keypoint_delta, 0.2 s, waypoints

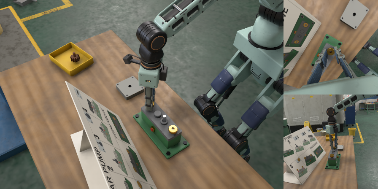R 21 736 622, 0 100 0, 21 0 98, 27. Camera 840, -1 75 67, 100 1 0

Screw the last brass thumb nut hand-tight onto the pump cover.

R502498499495499529502500467
